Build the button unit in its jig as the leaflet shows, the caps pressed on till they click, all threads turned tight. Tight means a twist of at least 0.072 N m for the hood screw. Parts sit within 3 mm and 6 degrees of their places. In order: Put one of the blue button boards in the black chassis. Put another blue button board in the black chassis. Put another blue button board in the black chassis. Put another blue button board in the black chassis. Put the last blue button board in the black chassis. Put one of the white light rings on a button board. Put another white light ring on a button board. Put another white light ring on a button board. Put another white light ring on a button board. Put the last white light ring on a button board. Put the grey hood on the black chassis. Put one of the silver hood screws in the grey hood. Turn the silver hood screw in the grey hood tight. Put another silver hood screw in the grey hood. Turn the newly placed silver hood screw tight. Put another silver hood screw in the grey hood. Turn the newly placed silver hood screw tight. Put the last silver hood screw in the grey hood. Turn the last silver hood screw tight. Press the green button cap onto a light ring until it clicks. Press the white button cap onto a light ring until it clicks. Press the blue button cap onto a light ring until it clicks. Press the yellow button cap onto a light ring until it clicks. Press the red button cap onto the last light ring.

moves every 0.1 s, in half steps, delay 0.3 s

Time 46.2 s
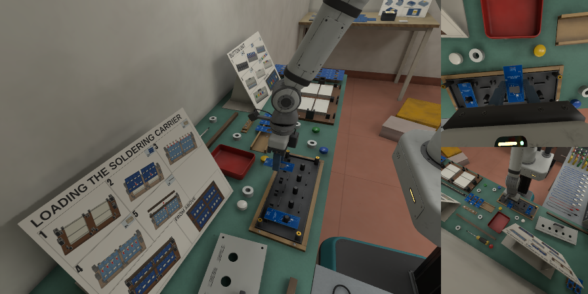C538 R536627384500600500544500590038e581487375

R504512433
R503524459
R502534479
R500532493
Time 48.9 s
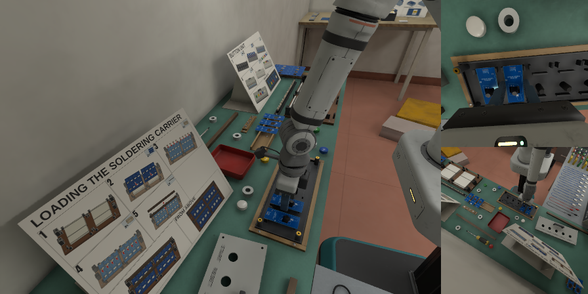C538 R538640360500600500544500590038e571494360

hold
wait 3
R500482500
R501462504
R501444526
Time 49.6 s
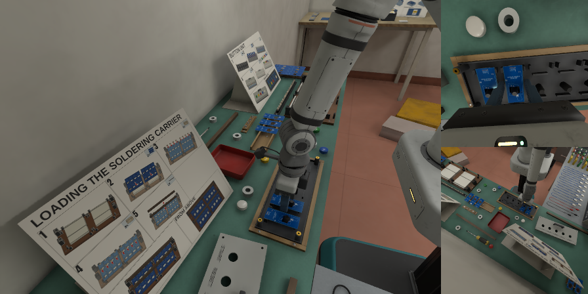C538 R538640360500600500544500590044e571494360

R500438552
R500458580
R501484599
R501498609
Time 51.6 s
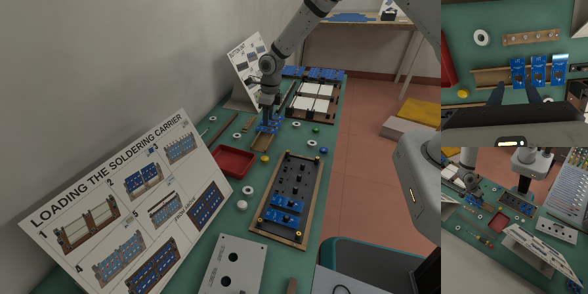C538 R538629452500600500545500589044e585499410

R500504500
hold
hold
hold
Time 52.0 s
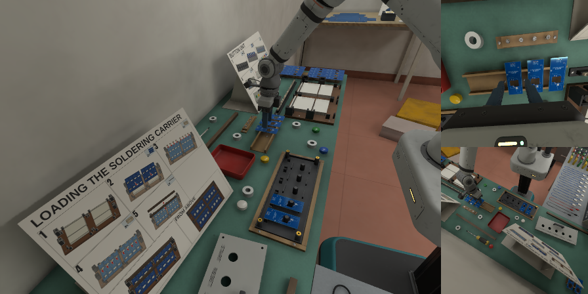C538 R538632454500600500545500589044e584503413

R502508499
R502520499
R500528500
R500528500
R500520500
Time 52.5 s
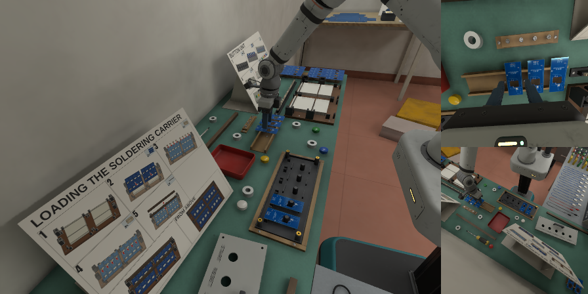C538 R538634454500600500545500589044e583503413

R500512500
hold
hold
R500500500500498500487
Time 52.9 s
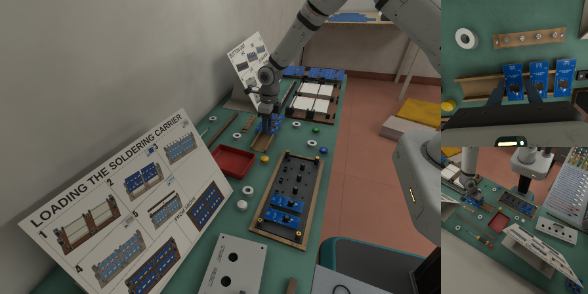C538 R538639454500600500545500589044e581507415

hold
hold
hold
hold
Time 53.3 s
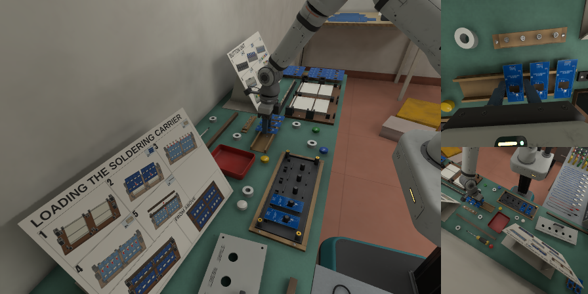C538 R538640454500600500544500590038e581507415

hold
R502484499500500500504
R501466494
R501446477
R504440453
R505458428
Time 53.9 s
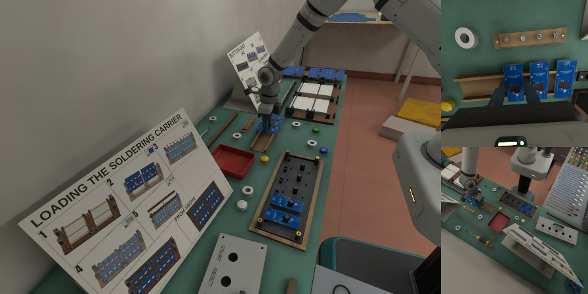C538 R538639454500600500544500590038e582506415

R508482407
R506496398
R508500397
R510500395497500500500
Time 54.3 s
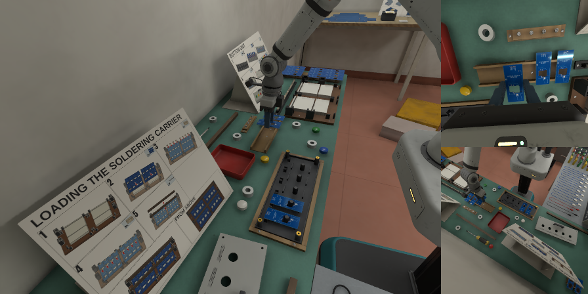C538 R539628444500600501544500590038e585497407

R508500397
R508500397
R508500397
R508500397
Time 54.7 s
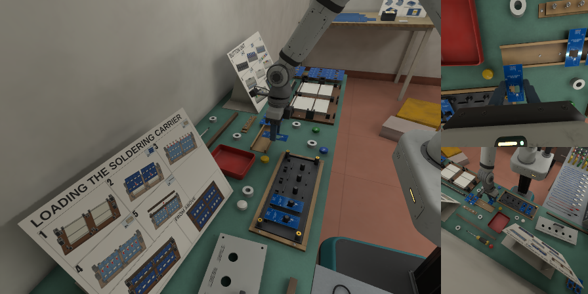C538 R541627421500600501544500590038e585491395

R506500398
R508500399
R508500404
R507504417
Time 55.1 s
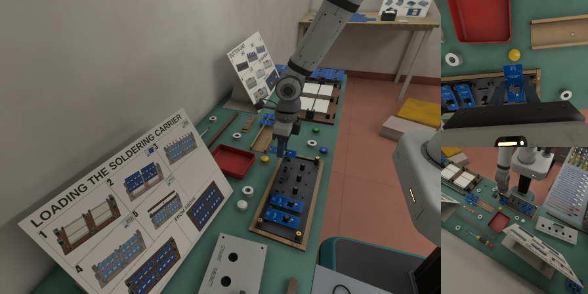C538 R542627399500600500544500590038e584487383

R504512433
R501526460
R501536480
R500532493
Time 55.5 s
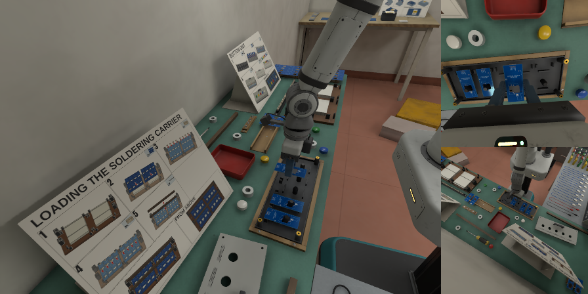C538 R544628378500600500544500590038e583485371

R500520497
R502510499
hold
hold
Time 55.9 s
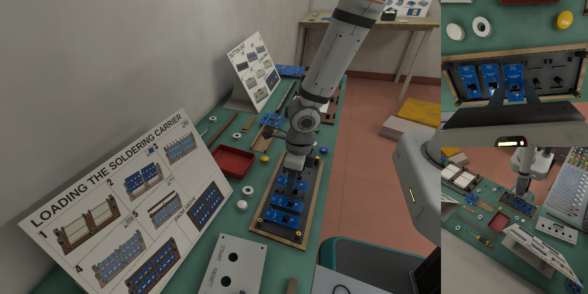C538 R544634372500600500544500590038e578489368

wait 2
R498500501
R498504501
R500506500
R500508500
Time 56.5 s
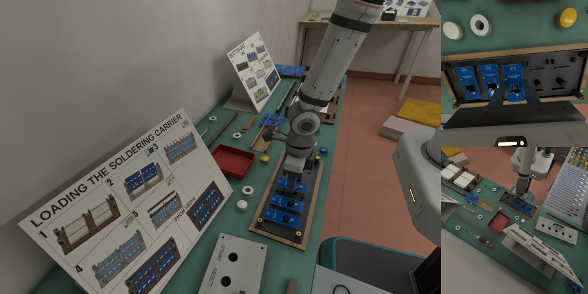C538 R544636372500600500544500590038e577489368

R500510500
R500510500
R500510500
R500510500
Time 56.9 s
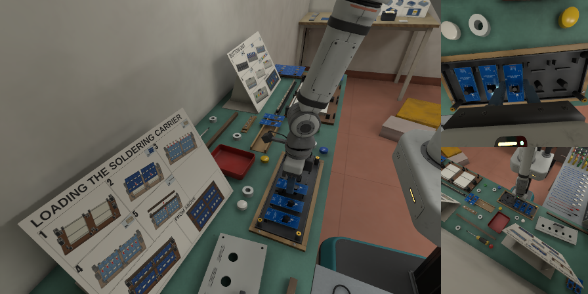C538 R544637372500600500544500590038e576490368

R500510500
R500506500
R500502500500500500510
R500500500500500500506
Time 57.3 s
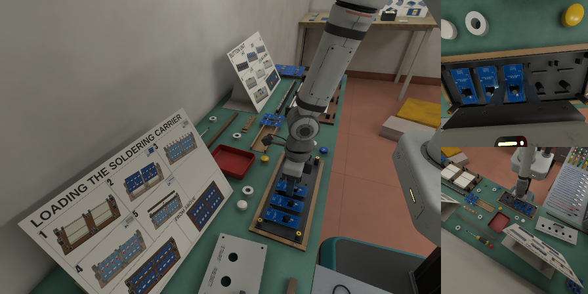C538 R544639372500600500544500590038e574492369

hold
hold
hold
hold
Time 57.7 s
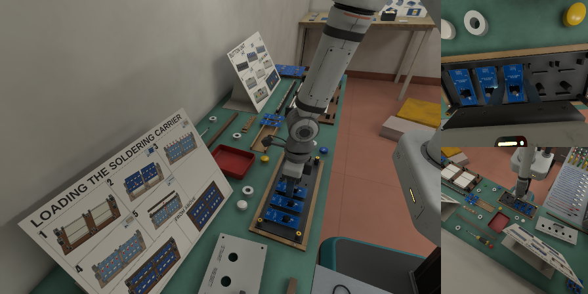C538 R544640372500600500544500590046e573493369

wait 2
R501482502
R501462504
R500444524
R501438550
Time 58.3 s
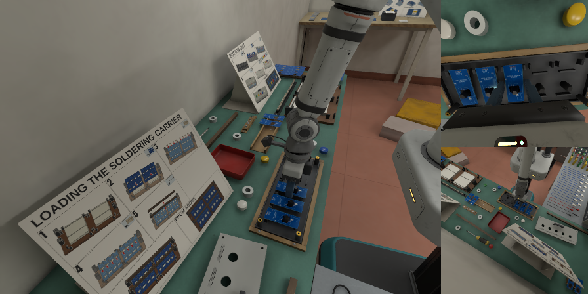C538 R544640372500600500544500590044e573493369

R500458580
R500484600
R499498610
R502500611
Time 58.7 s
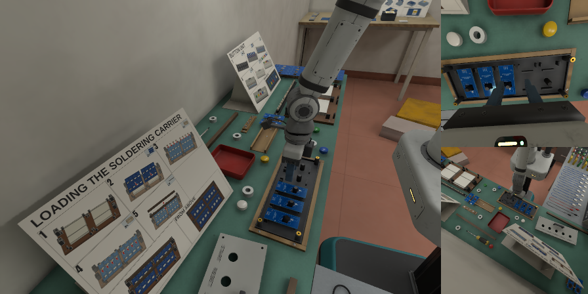C538 R544628380500600500544500590044e582486371

R502500611
R499500610
R499500610
R501500609503502500500
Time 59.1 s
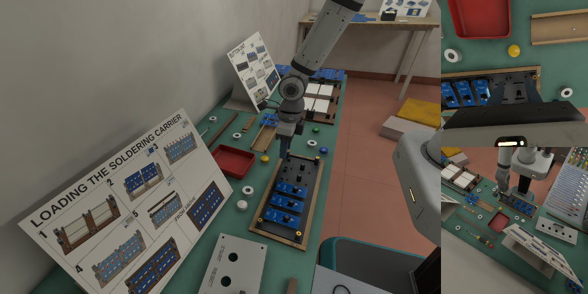C538 R544627404500600499544501590044e585486384

R501500609
R501500609
R499500610
R500500608
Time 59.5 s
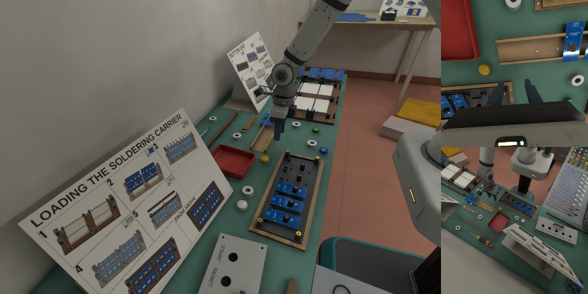C538 R545627428500600500545501589044e587490397

R501500602
R500500593
R499510572
R500520549
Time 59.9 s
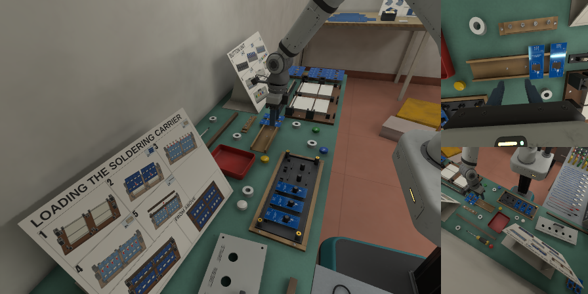C538 R544627451500600500545500589044e588496409

R502524523
R500520507
R500512500
hold
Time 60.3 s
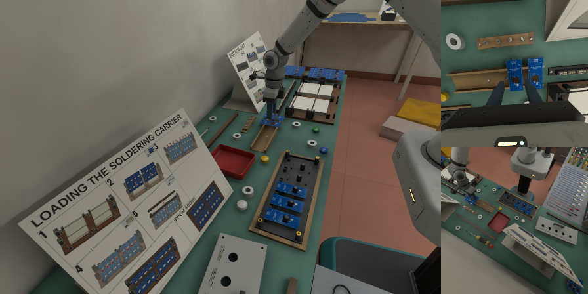C538 R544630466500600500545500589044e588503418

hold
hold
hold
R499508498
R497520500
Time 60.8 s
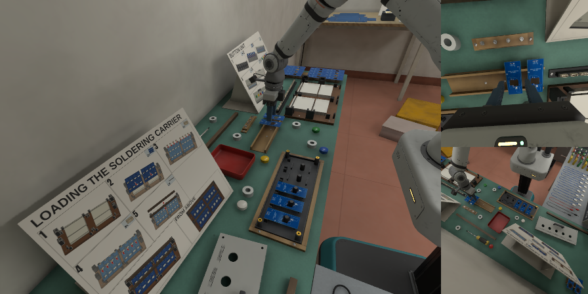C538 R545632466500600500545500589044e588505419

R498528501
R498528501
R500520500
R500512500
R500504500
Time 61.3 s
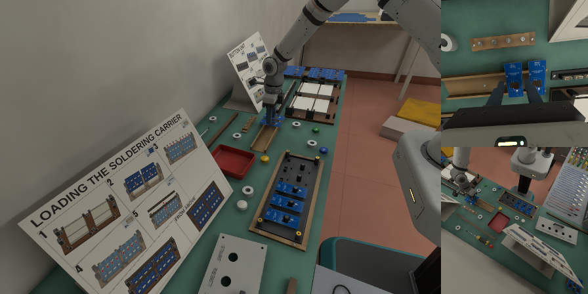C538 R544636466500600500545500589044e586507421

hold
R500500500500500500487
hold
hold
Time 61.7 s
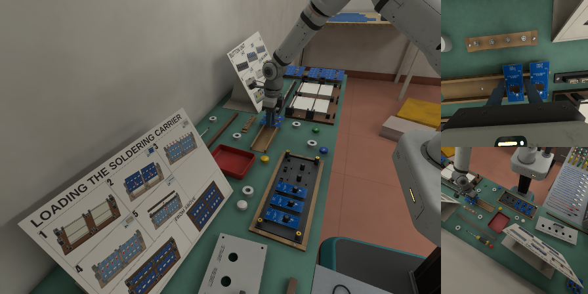C538 R544639466500600500545500589044e585509422

hold
hold
hold
hold
R500500500500500500504
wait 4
R502484499
R501464494
R501446477
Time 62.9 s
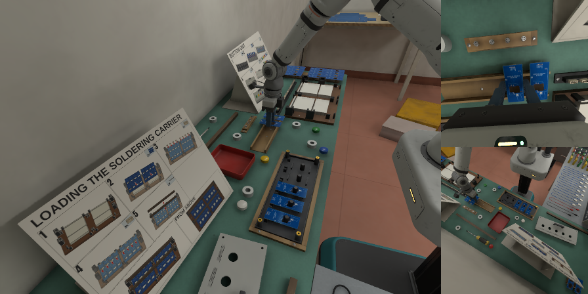C538 R544640466500600500545500589038e585510422

R504442453
R505458428
R509482408
R508496399
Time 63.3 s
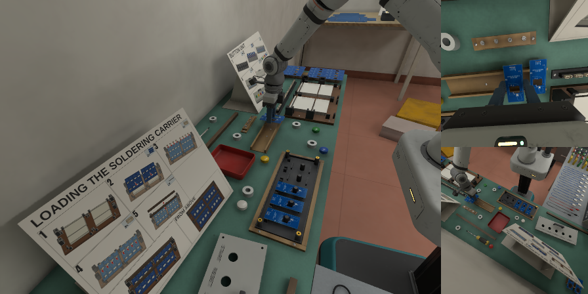C538 R544633464499600500545500589038e587504418

R508498397
R508500397
R508500397
R509500398
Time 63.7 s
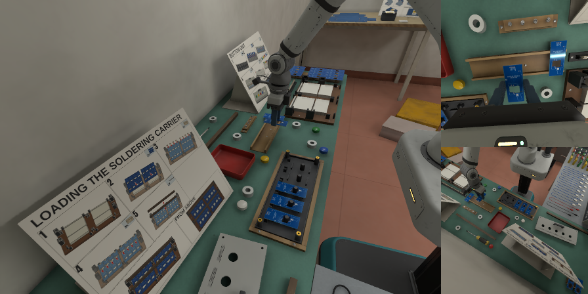C538 R546627445500600501545500589038e589495407

R509500398
R510500395
R508500397
R507500399
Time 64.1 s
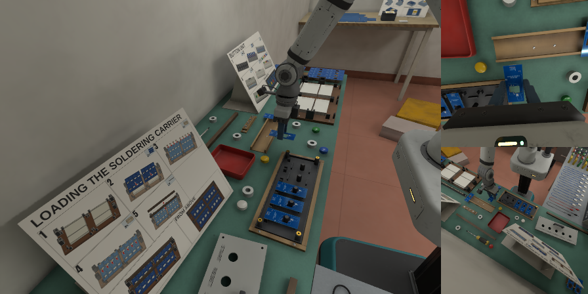C538 R547627423500600501545499589038e588489396

R508500404497498500500
R507506417
R506512435
R501524460
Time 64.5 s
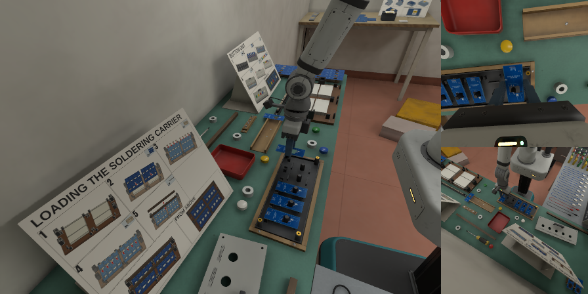C538 R549627400500600501545499589038e587485384

R502534479
R500532493
R500522500
R500510500
